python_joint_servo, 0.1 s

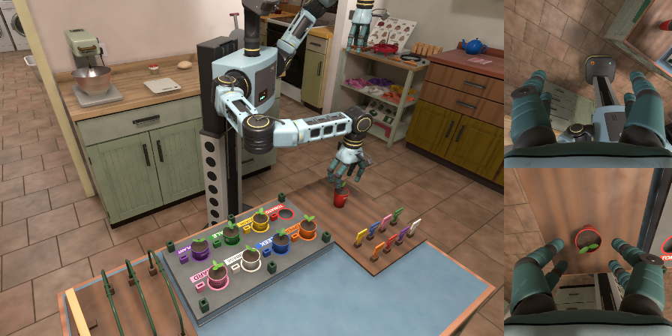R joints 81 44 -80 89 -96 94 -11, 523 -218 127, 0 0 -100, -57 -82 0, 65, tips 19 -41 131, 19 41 131, -19 41 131, -19 -40 131. L joints 158 30 -127 81 -37 106 -51, 415 186 464, 0 0 -100, 0 -100 0, 112, tips 19 66 131, 19 -66 131, -19 -66 131, -19 66 131. Torso joints 688. Base. Camera 630 -1118 753, -38 73 -57, 89 46 1
right.servo_j([1.421, 0.775, -1.391, 1.559, -1.680, 1.646, -0.199])
right.gripper.move(0.065)
right.move_thumb(0.019, -0.041, 0.131)
right.move_index(0.019, 0.041, 0.131)
right.move_middle(-0.019, 0.041, 0.131)
right.move_ring(-0.019, -0.040, 0.131)
left.servo_j([2.762, 0.524, -2.217, 1.413, -0.641, 1.846, -0.892])
left.gripper.move(0.112)
left.move_thumb(0.019, 0.066, 0.131)
left.move_index(0.019, -0.066, 0.131)
left.move_middle(-0.019, -0.066, 0.131)
left.move_ring(-0.019, 0.066, 0.131)
torso.move(0.688)
base.move(0.000, 0.000, 0.000)

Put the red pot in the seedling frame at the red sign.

right.servo_j([1.404, 0.776, -1.399, 1.558, -1.692, 1.624, -0.201])
right.gripper.move(0.060)
right.move_thumb(0.018, -0.036, 0.131)
right.move_index(0.019, 0.037, 0.131)
right.move_middle(-0.019, 0.036, 0.131)
right.move_ring(-0.019, -0.035, 0.131)
left.servo_j([2.762, 0.523, -2.217, 1.412, -0.641, 1.846, -0.892])
